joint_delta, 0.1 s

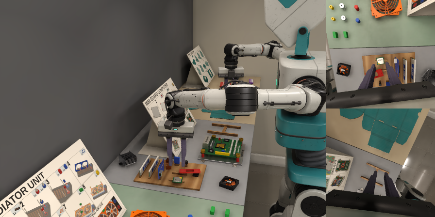R joints 98 71 -88 122 -83 97 128, 370 -310 168, 0 0 -100, -97 -23 0, 26. L joints 109 50 -119 94 101 -75 -44, 492 301 98, 0 0 -100, 99 12 0, 37. Torso joints 399. Base. Camera 193 1304 722, 31 -88 -36, -95 -32 -3

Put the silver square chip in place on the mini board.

R500500500500500500500499 L492501499501494507501500 B500500500
